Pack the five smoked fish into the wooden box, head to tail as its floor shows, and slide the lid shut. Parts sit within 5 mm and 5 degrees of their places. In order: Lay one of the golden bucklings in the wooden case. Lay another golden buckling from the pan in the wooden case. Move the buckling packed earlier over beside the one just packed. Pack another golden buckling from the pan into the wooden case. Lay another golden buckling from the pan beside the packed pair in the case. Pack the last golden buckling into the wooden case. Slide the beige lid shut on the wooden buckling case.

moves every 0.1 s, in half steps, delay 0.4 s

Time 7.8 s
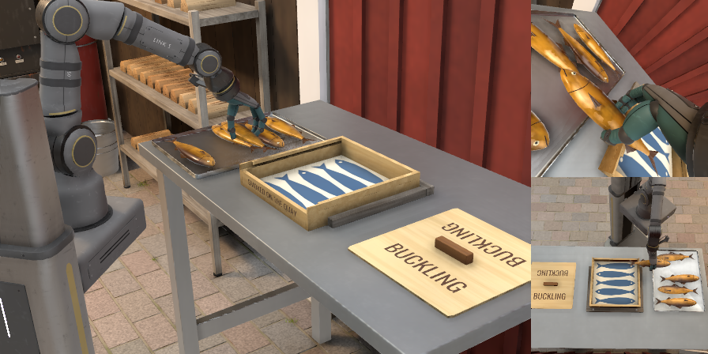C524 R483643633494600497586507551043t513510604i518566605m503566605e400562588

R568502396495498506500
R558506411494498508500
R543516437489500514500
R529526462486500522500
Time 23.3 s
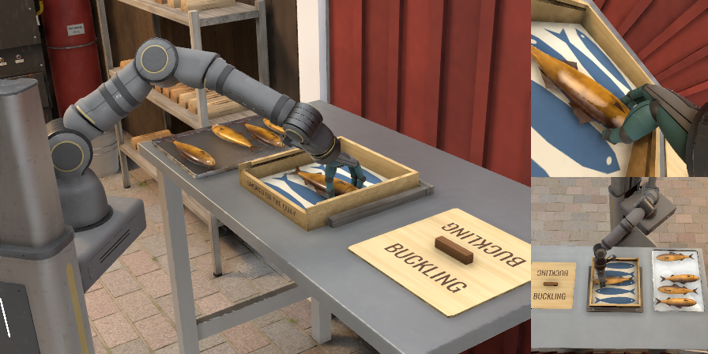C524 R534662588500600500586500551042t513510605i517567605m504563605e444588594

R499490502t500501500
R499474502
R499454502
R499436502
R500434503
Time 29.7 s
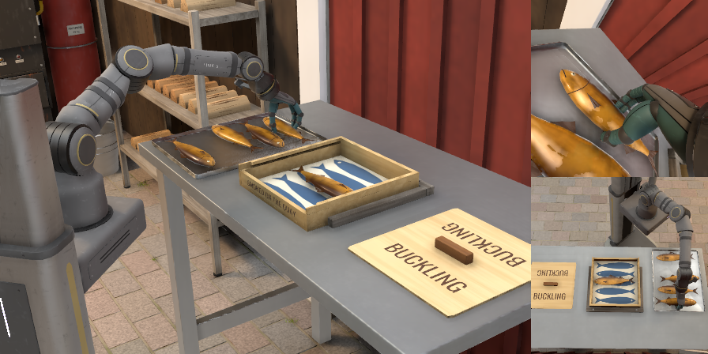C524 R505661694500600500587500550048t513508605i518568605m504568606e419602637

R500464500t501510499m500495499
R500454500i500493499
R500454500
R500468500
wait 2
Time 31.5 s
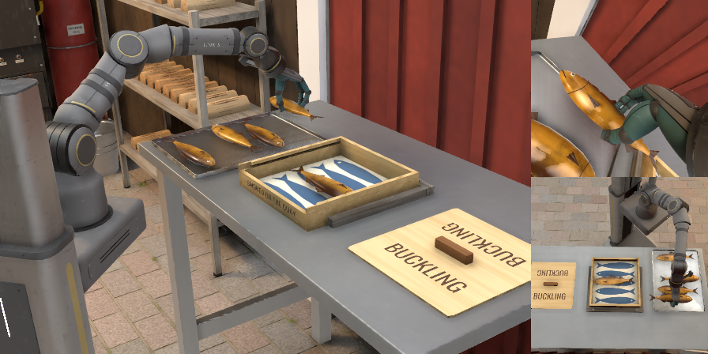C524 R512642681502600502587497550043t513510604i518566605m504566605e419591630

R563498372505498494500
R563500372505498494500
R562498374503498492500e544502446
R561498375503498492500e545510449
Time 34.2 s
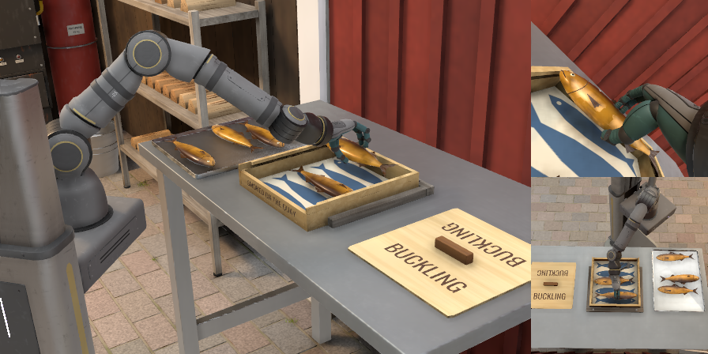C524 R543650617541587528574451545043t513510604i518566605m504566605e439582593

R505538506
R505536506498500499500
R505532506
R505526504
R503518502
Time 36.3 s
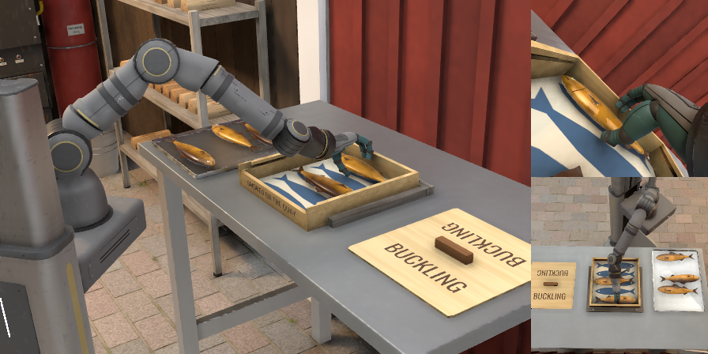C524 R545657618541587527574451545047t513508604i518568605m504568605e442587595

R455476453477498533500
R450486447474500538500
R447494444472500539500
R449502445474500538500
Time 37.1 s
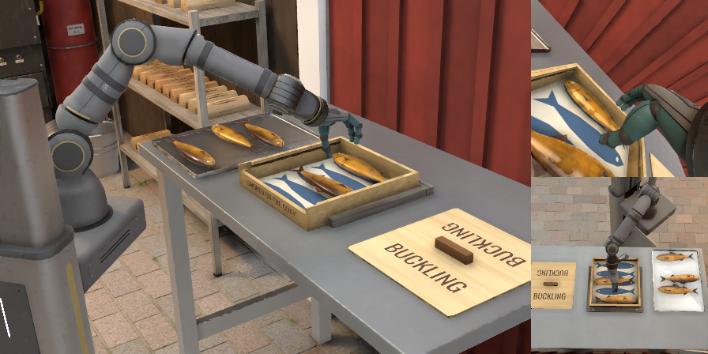C524 R534643607519597512582478552056t513505604i518573605m504573605e433577594

R494520498496500505500
hold
R499502502
hold
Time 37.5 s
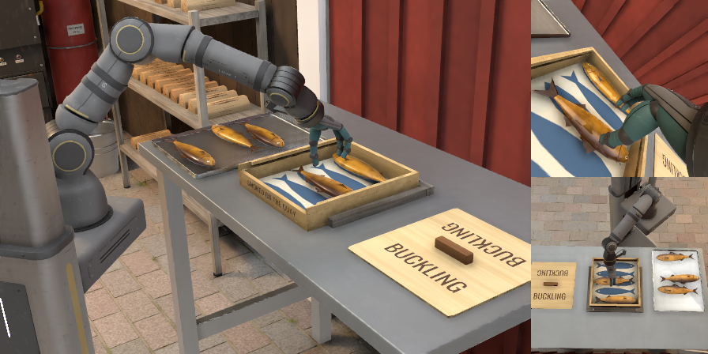C524 R527646599502600501584498554056t513505604i518573605m504573605e433577595

hold
R502514501
R502530501
R502548501
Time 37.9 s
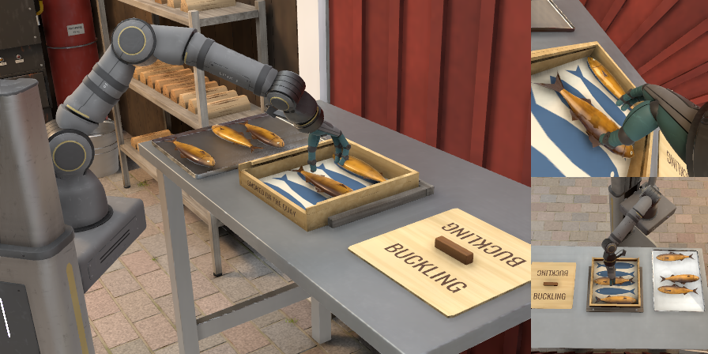C524 R526649599500600500584500554056t513505604i518573605m504573605e433577596

R502554501
R500550503
R500540503
R499524502
hold
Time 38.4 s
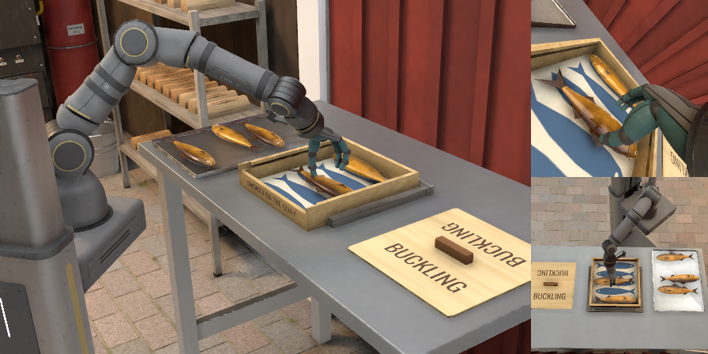C524 R527653599500600500584500554056t513505604i518573605m504573605e434578596

R500502500
Rt500503500i499497500m500497500
Rt500506500i499494500m500495500
Rm500495500
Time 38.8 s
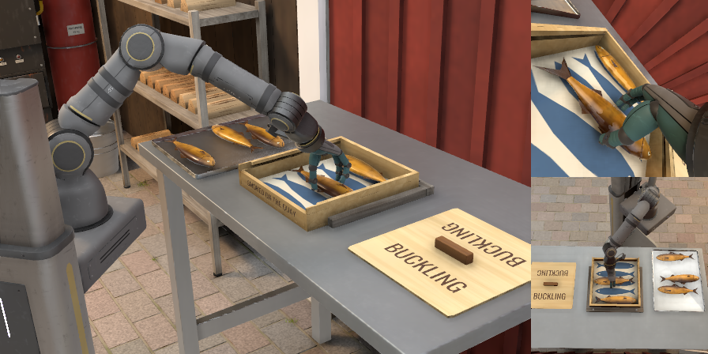C524 R527660599500600500584500554056t513505604i518573605m504573605e437581595

Rt500505500i500495500m500495500
Rt500499500i501500500m500495500
Rt500503500i500498500m500499500
Rt500508500i500496500
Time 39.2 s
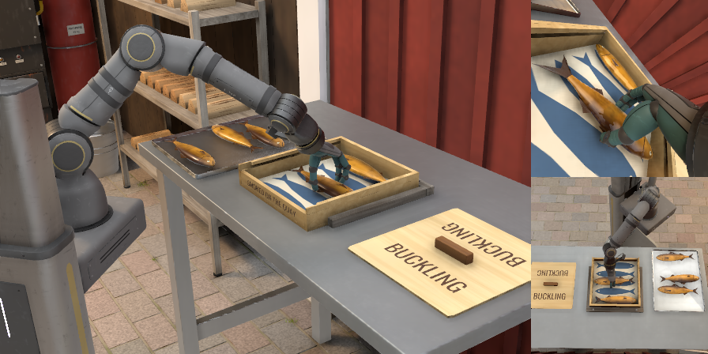C524 R527661599500600500584500554049t513508605i517570605m504570605e437581595

Rt500512499i500494499m500499499
R499496502t500510499
R500482503t501510499i500493499m500496499
R502462501
R502442501m500496500
R500430500
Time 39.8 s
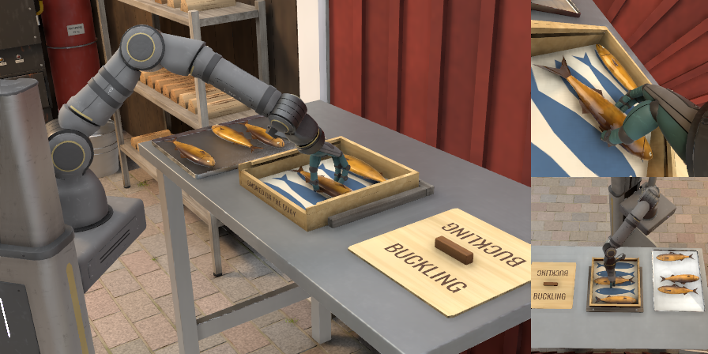C524 R527661599500600500584500554046t513510605i518568605m504569605e437581595

R499434502
R499446502
R499466502
hold
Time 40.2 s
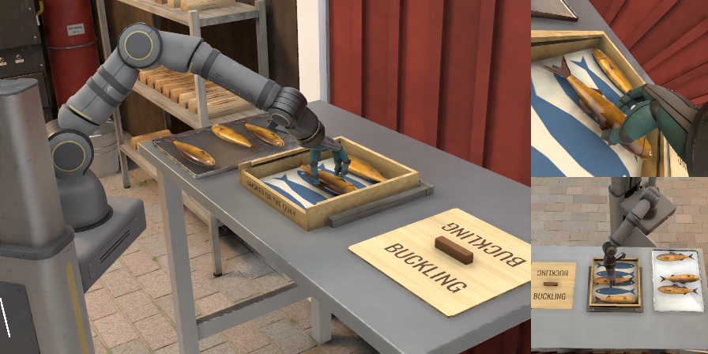C524 R527656599500600500584500554044t513511605i518567605m504568605e435579595

hold
hold
hold
R511486509502500497500
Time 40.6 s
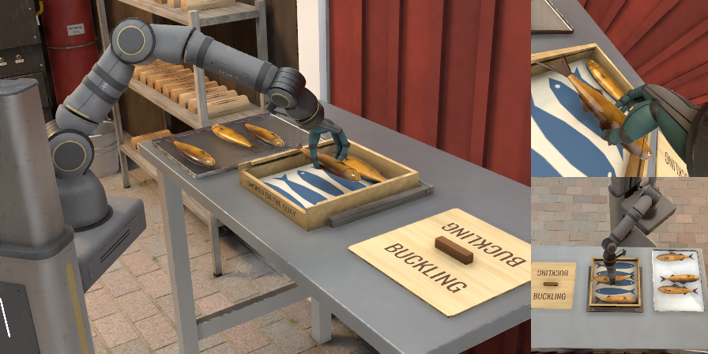C524 R527647599500600500584500554044t513511605i518567605m504567605e433577595

R524474518505502494500
R541476532508504486500
R551492542510506480500
R543516536514506473500
R529536525516504467500e505500486
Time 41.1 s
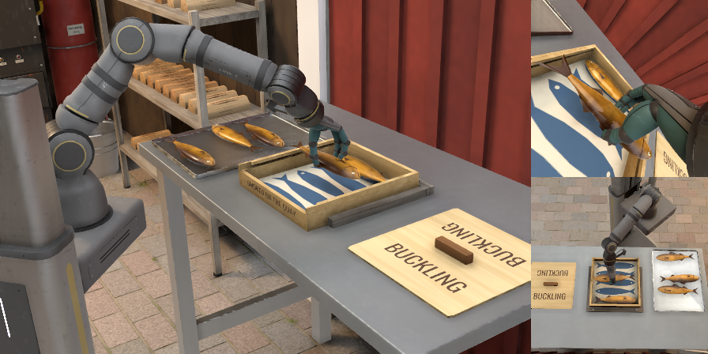C524 R527646599500600500584500554043t513511605i518567605m504567605e433577595

R510548510516504469500
R503552502512502474500
R503554502507502485500
R506556505
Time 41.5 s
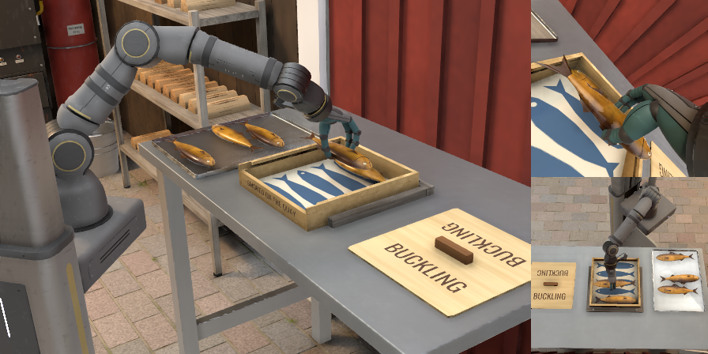C524 R535644605510599505585489552043t513511605i518567605m504567605e435579596

R508550506
R506538505
R503522502
hold
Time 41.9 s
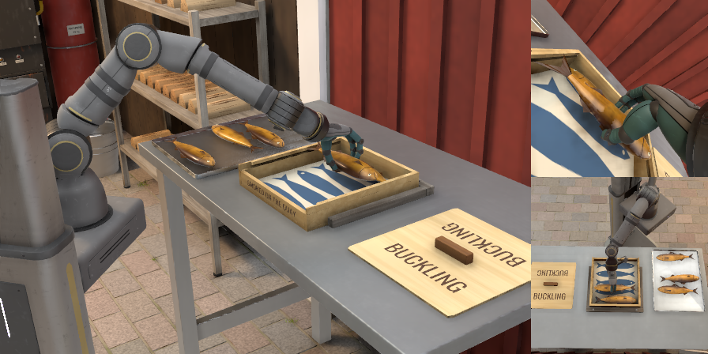C524 R537652607525596513582472549043t513511605i518567605m504567605e436579592

hold
hold
hold
Rt500505500i500497500m500498500
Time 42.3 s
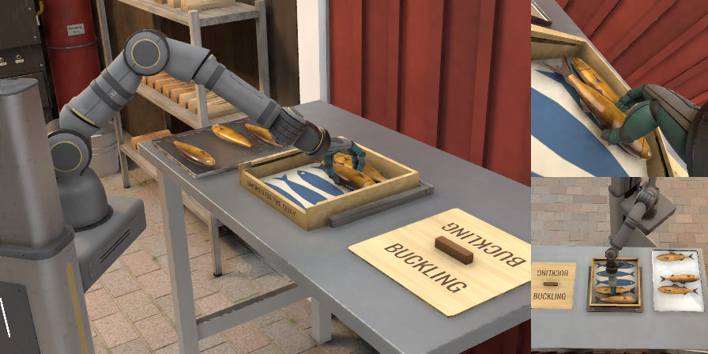C524 R538659607526596513582471549043t513511605i518567605m504567605e439582592

Rt501500500i500499500m500499500
Rt500499500i500501500m500501500
Rt500499500i500502500m500502500
R500486503
R500466503
R498442503500498500500
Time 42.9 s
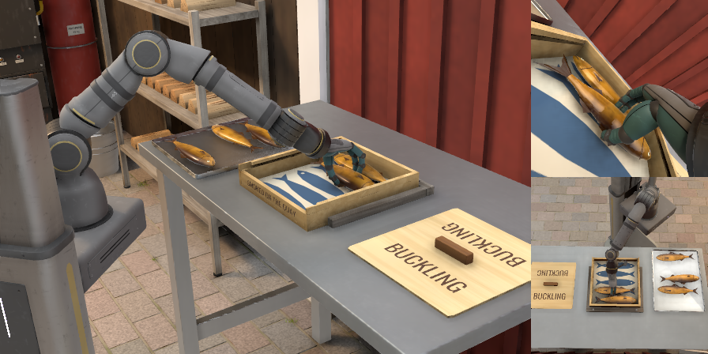C524 R538660607526596513582471549045t513509605i518567605m504567606e439582592

R492424504500494500500
R481424511499482502500t499496500i500505500m500505500
R465440519499466502500
R448464528498446503500
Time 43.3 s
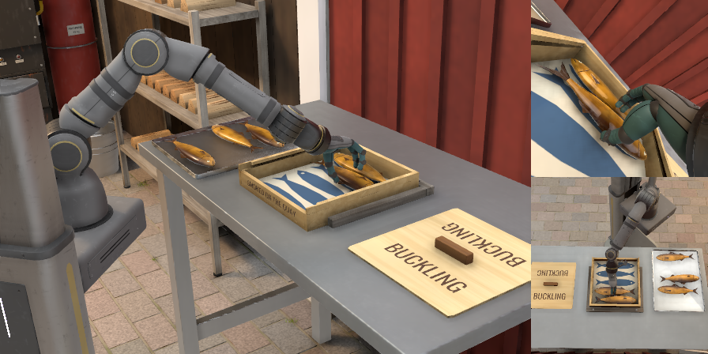C524 R538657607526596513582471549048t513509605i518569605m504569606e439581592

R432484536496430505500
R423494544495420506500
R417500549494414505500
R414504550494412505500
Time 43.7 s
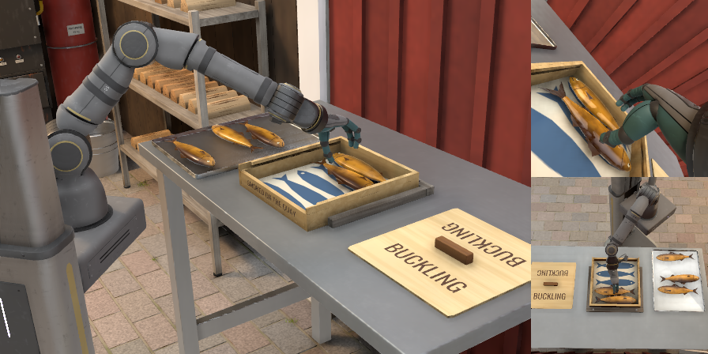C524 R535646609524596515576471559055t513506605i518573605m504573606e434577592

R414504550492412504500
R414504550492412504500
R413502551492410504500
R413502551492410501500
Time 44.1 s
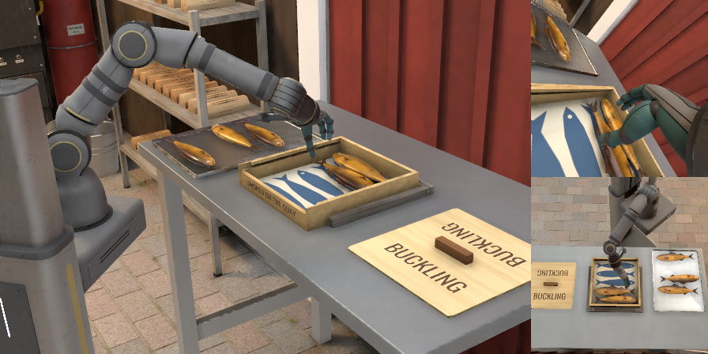C524 R522644617513597521543475587056t513505605i518574605m504574606e434577590

R413502554492410501500
R414504553493412500500
R413504554493412500500
R413504551492412497500
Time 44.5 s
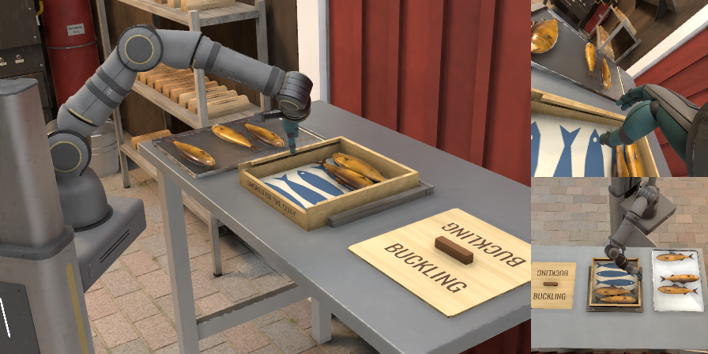C524 R507645625501598520496480598056t513505605i518574605m504574606e436579591

R411502553492412497500
R413502551494412495500
R413502551494414495500
R411502550495414494500e474498550
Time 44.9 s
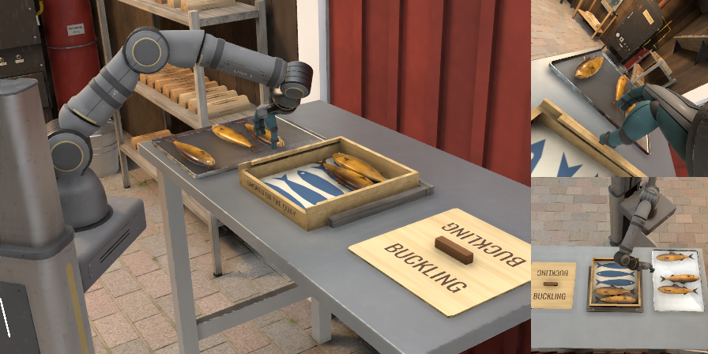C524 R492645633493599514448485584056t513505605i518574605m504574606e437581595

R410500552496414495500
R410500552498412493500
R410502552498412493500
R412504549499414492500
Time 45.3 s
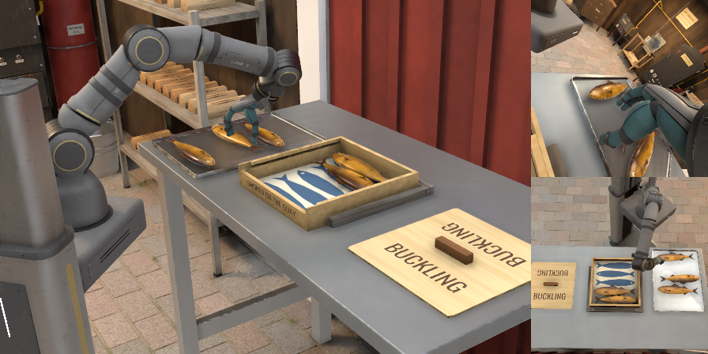C524 R477646641492599506413490548056t513505605i518574605m504574606e436582602

R412504549500414493500
R417510545500420493500
R426520541502428494500
R443532532501444496500
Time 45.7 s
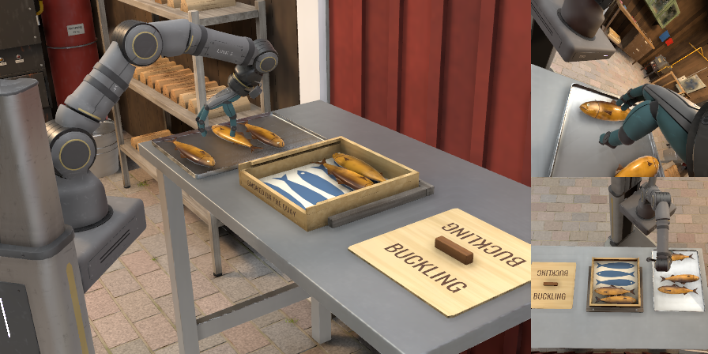C524 R462646649494600501400494500056t513505605i518574605m504574606e430581609

R463538522502464497500
R481534511501480498500
R492522504
hold
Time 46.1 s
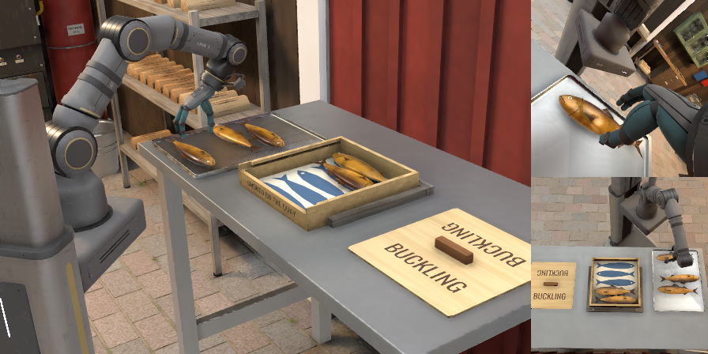C524 R449649657499600500410499456056t513505605i518574605m504574606e423579615

hold
hold
hold
hold
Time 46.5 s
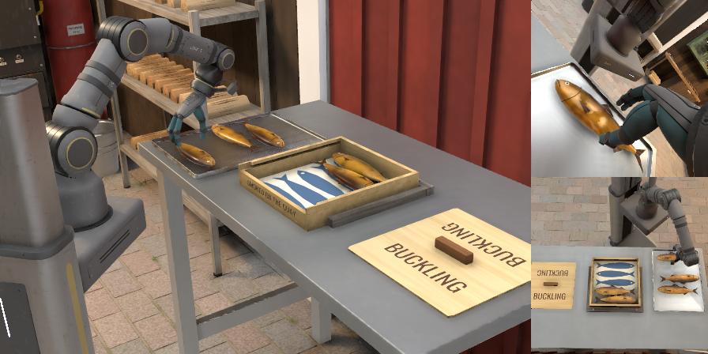C524 R445654659500600500417500445056t513505605i518574605m504574606e422580618

hold
R503500500
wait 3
R501514498
R501530498
R501540498
R501538498
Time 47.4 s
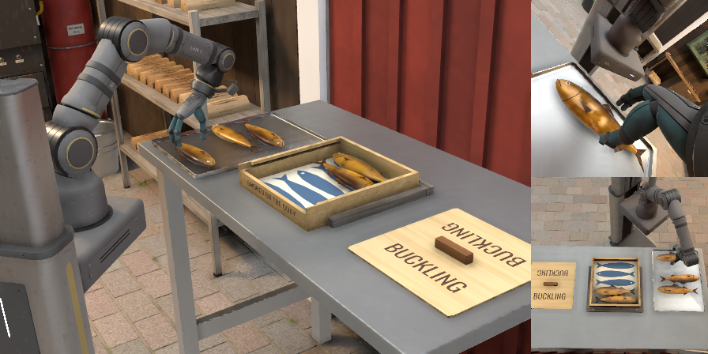C524 R446654659500600500417500445056t513505605i518574605m504574606e422580618

R501526498
hold
hold
R500500500t500502500i500496500m500497500
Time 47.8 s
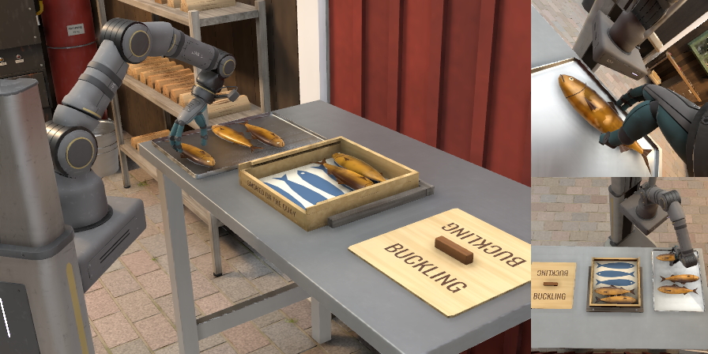C524 R446659658500600500417500445056t513505605i518574605m504574606e422581618

Rt500504500i500494500m500495500
Rt500504500m500495500
Rt500504500i500494500m500495500
Rt500504500i500498500m500495500
Rt500499500i499500500m500495500
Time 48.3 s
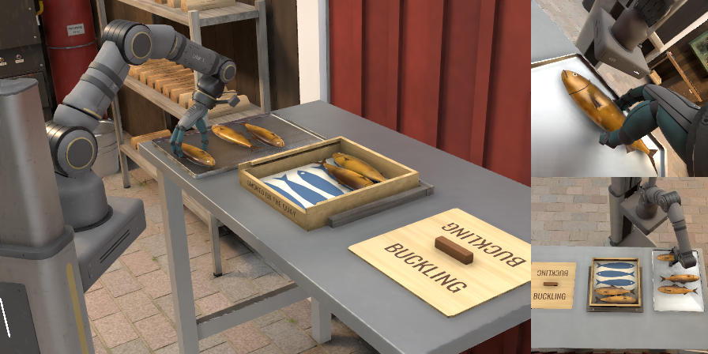C524 R446661658500600500417500445056t513505605i518573605m504574606e423582619

Rt500502500i500498500m500499500
Rt500507500i500495500m500499499
R500496500t501511499i500494500m500499499
R500482500m500498499
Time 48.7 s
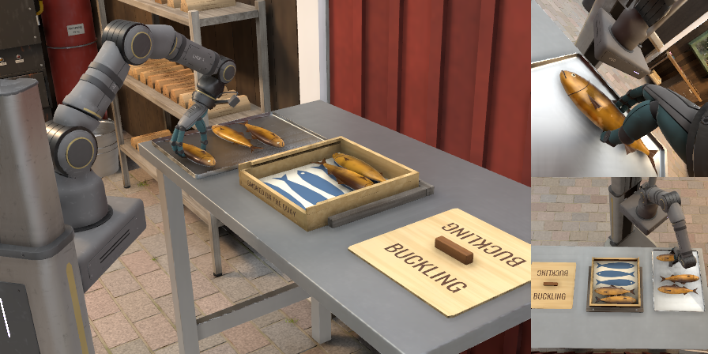C524 R446661658500600500417500445047t513508605i518568605m504568606e423582619

R500464500t500510499i499493499m500496499
R500454500i500492499m500495499
R500456500
R500470500
hold
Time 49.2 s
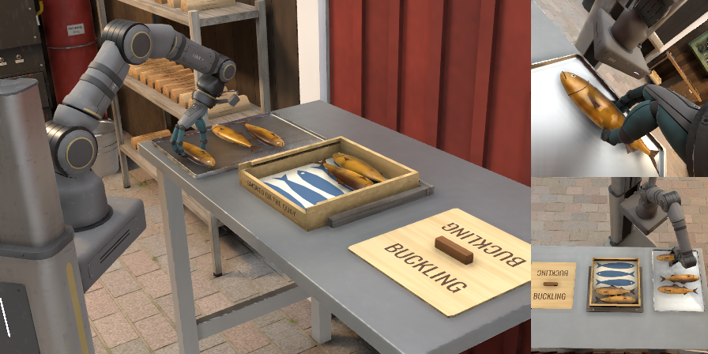C524 R446660658500600500417500445045t513510605i518567606m504568605e423582619

hold
hold
hold
R501478498500502500500
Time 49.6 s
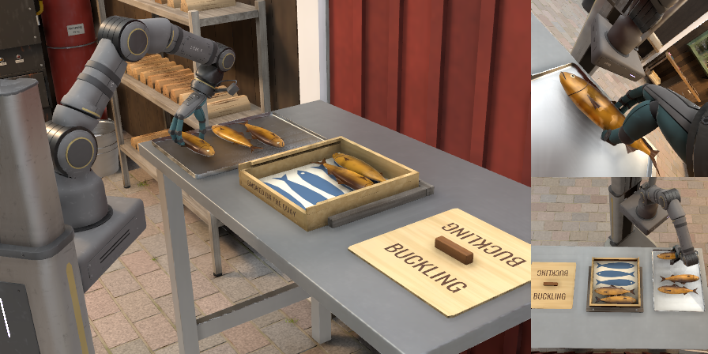C524 R446653658500600500417500445043t513510605i518566605m504566605e422580617

R505456496500506500500
R513440487501518498500
R523438477501534498500
R534456463500552497500
R545474451500568497500
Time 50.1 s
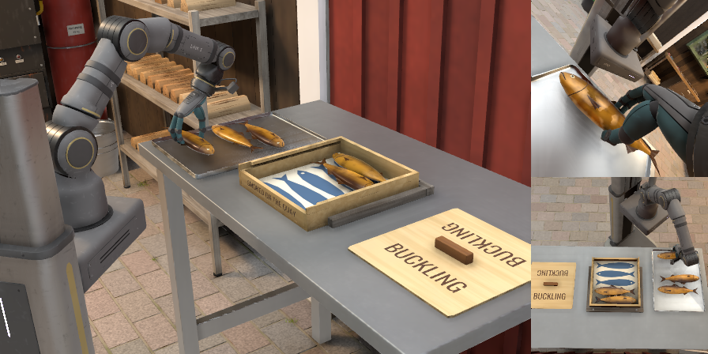C524 R446652658500600500416500445043t512510605i518566605m504566605e422580617

R551490446501578496500
R555496441501584496500t501510499i499494499m500497500
R555498441501586496500
R555498441500586497500
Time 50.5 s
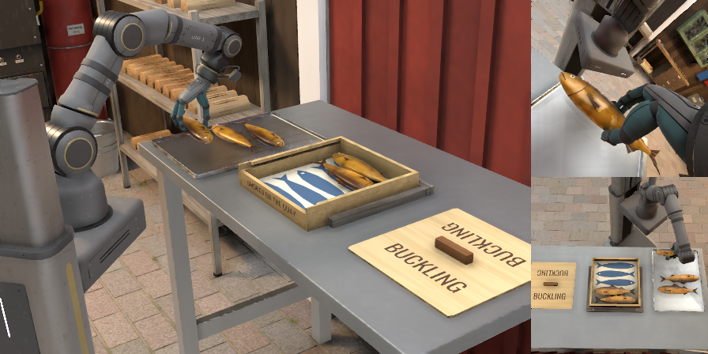C524 R450643654501600500407501464043t512510605i518566605m504566605e421576613

R557498443498586496500
R558500441498586496500
R558500441498586496500
R555500441498584496500
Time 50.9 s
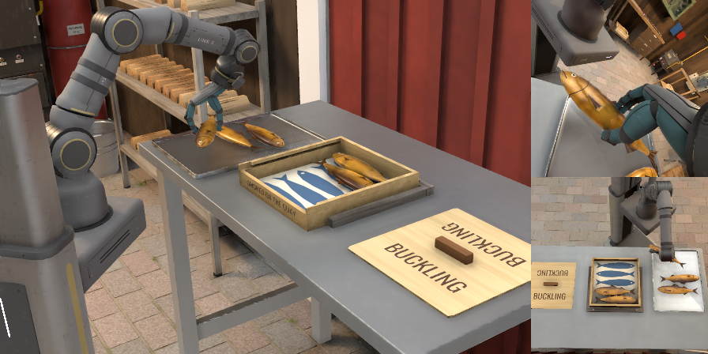C524 R459642645503600500401503511043t513510605i518566605m504566605e421573605

R555498441497584498500
R557498443497586498500
R557498443497586498500
R557498443496586499500
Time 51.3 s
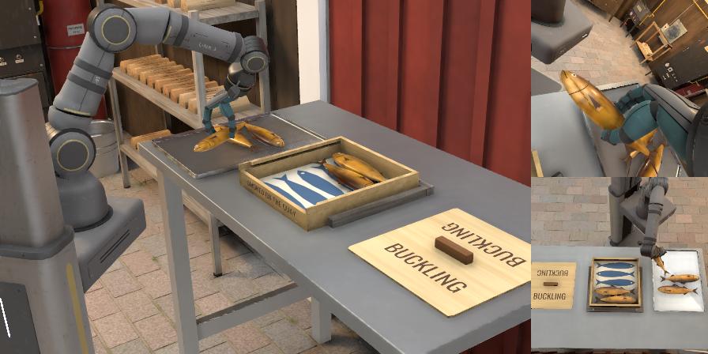C524 R469642635505600497418506558043t513510605i517566605m503566606e420570598

R557498443496586499500
R557498443496586499500
R558498441496584499500
R558498441496584499500
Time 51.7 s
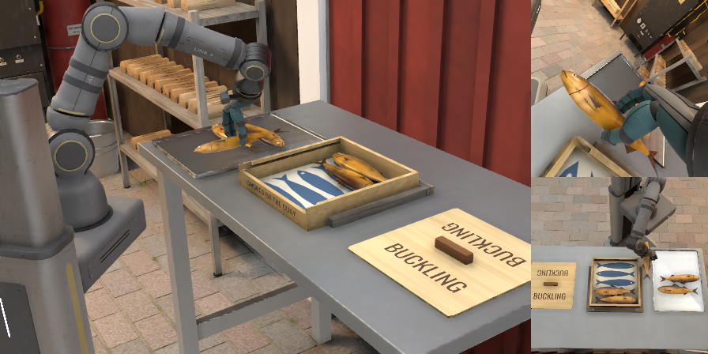C524 R478642625503600493456508589043t513510605i517566605m503566606e419568594

R558498441494586501500
R558498444494586501500
R557498443496586502500
R558500441496586502500
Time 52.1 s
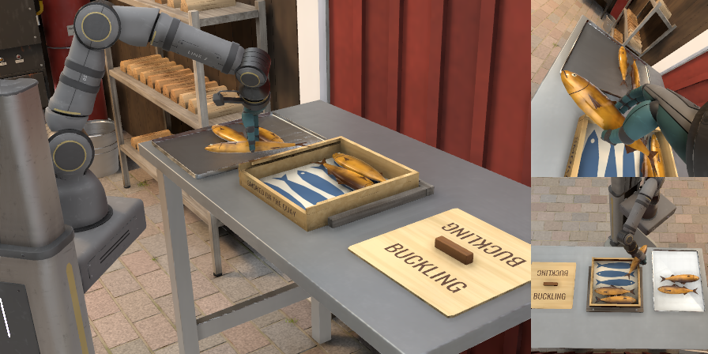C524 R487642615499599490504510599043t513510605i517566605m503566606e417566591

R558502441495584504500e509506515
R556506447492580507500
R545520461484564518500
R532536474478544531500
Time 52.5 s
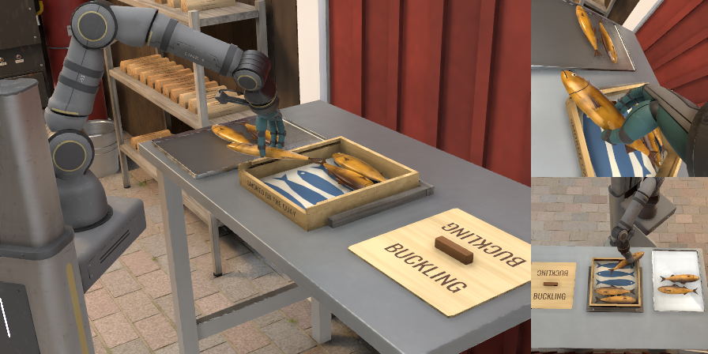C524 R497642605492599489551513585043t513510605i517566605m503566606e416566590

R519548489476522537500
R508552496479510534500
R500554497
R492554497494500511500
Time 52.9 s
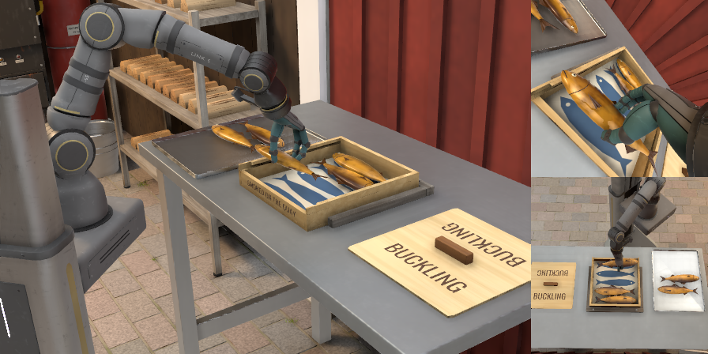C524 R505644596481598489581522555043t513510604i517566605m503566606e419568593

R491548495
R492538497
R496522499
R497510500
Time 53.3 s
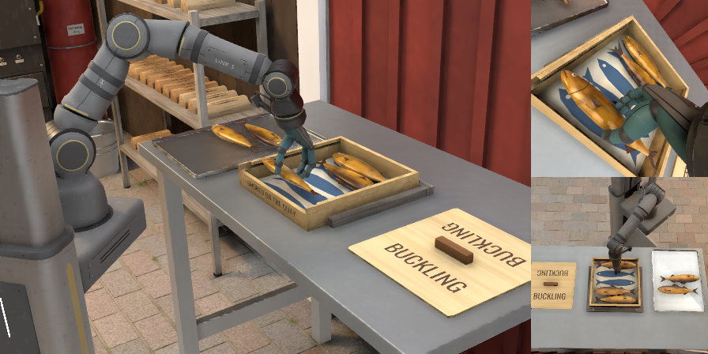C524 R506653595463591481579541546043t513510604i517566605m503567606e429575599

hold
hold
hold
hold
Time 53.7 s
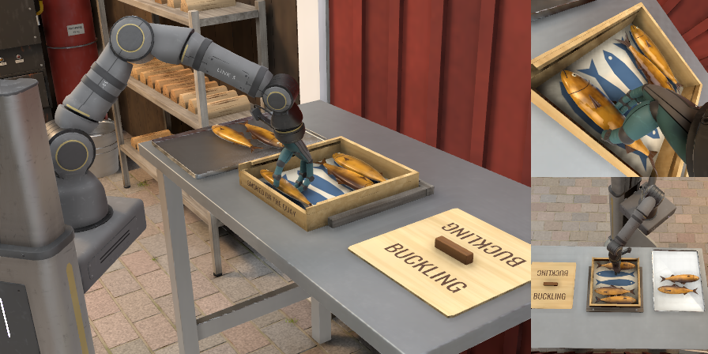C524 R505659594462591481578542546043t513510604i517566605m503567606e431577599

hold
R500498503
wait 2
R499500502t500505500i500496500m500498500
Rt500499500i500499500m500499500
Ri500501500m500501500
Rt500499500i500502500m500502500
Rt500499500
Rt501500500i500502500m500502500
R500488500t500501500
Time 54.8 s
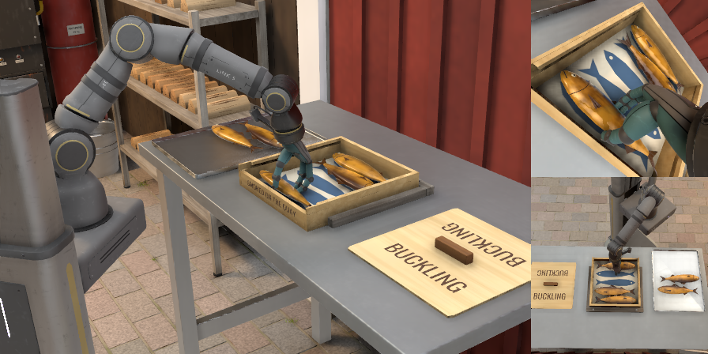C524 R505659594463591481578542546045t513509605i518567605m503567606e431577599

R500466500t500501500
R498442506
R492424517
R484428541501500496500t500495500i500506500m500506500
